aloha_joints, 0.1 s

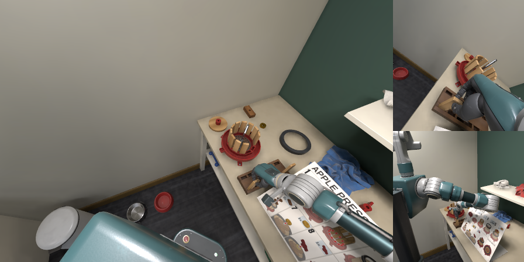R joints 43 62 -80 117 41 -37 22, 420 -125 119, 1 0 -100, 70 71 0, 1, tips 15 35 124, 16 59 126, 6 44 74, -10 40 66, -21 39 60. Torso joints 849. Base. Camera 121 24 763, 56 23 -80, 39 -92 0
[0.755, 1.080, -1.401, 2.044, 0.718, -0.644, 0.385, 0.01, 0.015, 0.035, 0.124, 0.016, 0.059, 0.126, 0.006, 0.044, 0.074, -0.010, 0.040, 0.066, -0.021, 0.039, 0.060, 0.849, 0.000, 0.000, 0.000]

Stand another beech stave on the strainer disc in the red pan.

[0.818, 1.085, -1.406, 2.046, 0.822, -0.661, 0.309, 0.00, 0.016, 0.037, 0.123, 0.017, 0.056, 0.125, 0.006, 0.044, 0.074, -0.010, 0.040, 0.065, -0.021, 0.039, 0.060, 0.849, 0.000, 0.000, 0.000]
